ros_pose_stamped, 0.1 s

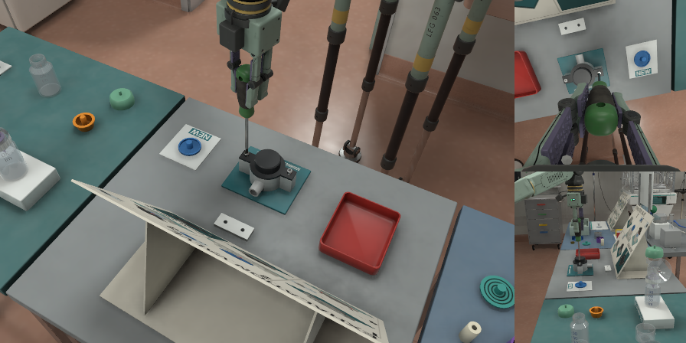R 684 113 218, 2 -1 -100, 12 -99 1, 31. Camera 1087 562 734, -44 -46 -77, -74 68 2
pose: {position: {x: 0.6841, y: 0.1126, z: 0.2183}, orientation: {x: 0.998, y: 0.060, z: 0.009, w: 0.005}}
gripper: {position: 0.0308}

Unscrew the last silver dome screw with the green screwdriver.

pose: {position: {x: 0.6842, y: 0.1125, z: 0.2188}, orientation: {x: 0.998, y: 0.061, z: 0.008, w: 0.005}}
gripper: {position: 0.0214}
